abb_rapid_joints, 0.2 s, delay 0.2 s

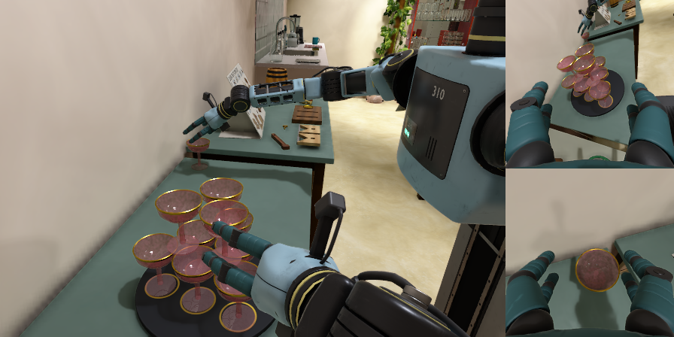R joints 53 66 -61 68 48 -36 131, 645 -571 151, 71 -30 -63, -40 -92 -1, 96, tips 19 -57 131, 19 56 131, -19 57 131, -19 -56 131. L joints -14 37 34 127 -73 87 -166, 378 244 275, 32 -86 -40, -91 -17 -38, 112, tips 19 66 131, 19 -66 131, -19 -66 131, -19 66 131. Torso joints 691. Base. Camera 377 568 544, 6 -90 -42, -100 -7 2
T_ROB_R: MoveAbsJ [53.4,65.6,-60.8,68.1,47.5,-35.8,131.2], vmax, fine, tool0;
T_ROB_R: g_MoveTo 96.5;
T_ROB_R: Set_thumb [18.5,-56.7,131.0];
T_ROB_R: Set_index [18.6,55.9,131.3];
T_ROB_R: Set_middle [-18.6,56.7,131.1];
T_ROB_R: Set_ring [-18.6,-56.5,131.0];
T_ROB_L: MoveAbsJ [-14.3,36.9,33.6,126.6,-72.6,87.2,-165.5], vmax, fine, tool0;
T_ROB_L: g_MoveTo 111.7;
T_ROB_L: Set_thumb [18.6,66.1,131.0];
T_ROB_L: Set_index [18.6,-66.1,131.0];
T_ROB_L: Set_middle [-18.6,-66.1,131.0];
T_ROB_L: Set_ring [-18.6,66.1,131.0];
Set_torso [690.8];
Set_base [0.0,0.0,0.0];

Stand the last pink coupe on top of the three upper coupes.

T_ROB_R: MoveAbsJ [54.0,62.1,-60.3,61.5,46.0,-34.9,131.2], vmax, fine, tool0;
T_ROB_R: g_MoveTo 96.8;
T_ROB_R: Set_thumb [18.5,-57.0,130.8];
T_ROB_R: Set_index [18.6,56.1,131.1];
T_ROB_R: Set_middle [-18.6,55.8,131.2];
T_ROB_R: Set_ring [-18.6,-55.9,131.2];
